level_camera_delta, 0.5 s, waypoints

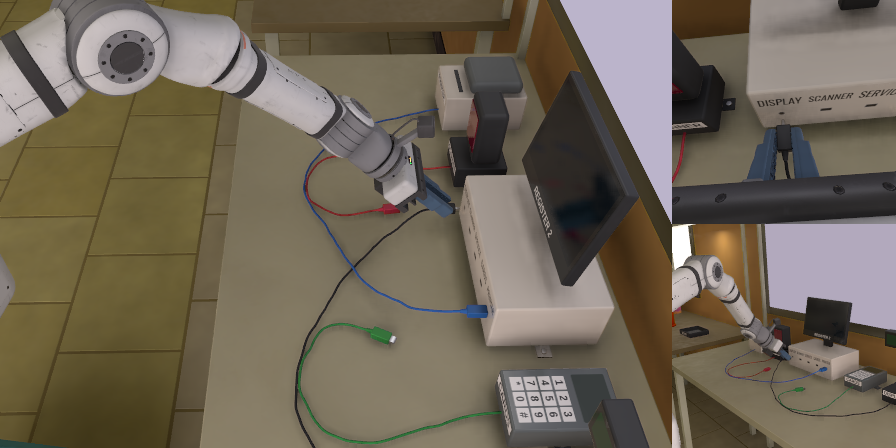R 171 761 764, 71 70 1, 1 0 -100, 15. Camera 814, 0 73 69, 100 0 0

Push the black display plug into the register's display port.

R513500501500500500485
